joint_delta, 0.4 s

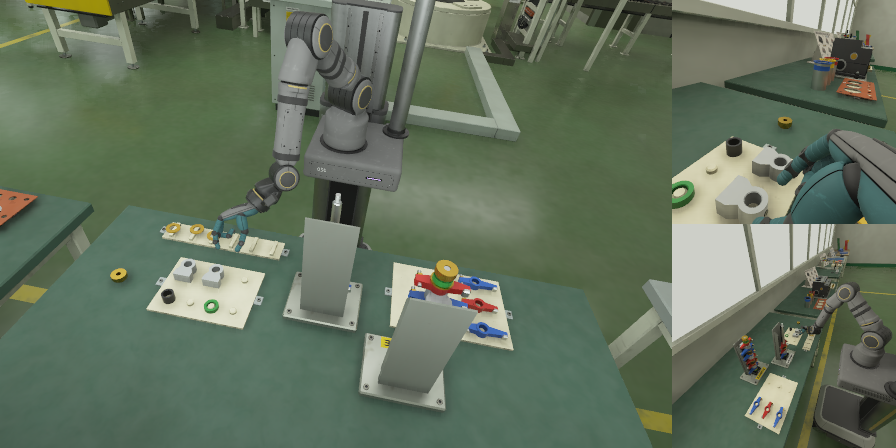R joints 29 41 10 121 38 -41 32, 508 -204 78, 64 3 -77, 9 -100 3, 21, tips 13 16 104, 13 63 105, 6 37 62. Torso joints 536. Base. Camera 1080 92 721, -75 -6 -66, -17 98 10

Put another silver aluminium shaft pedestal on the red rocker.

R502537490468531488509501t500500500i500499500m500500500 B500500500
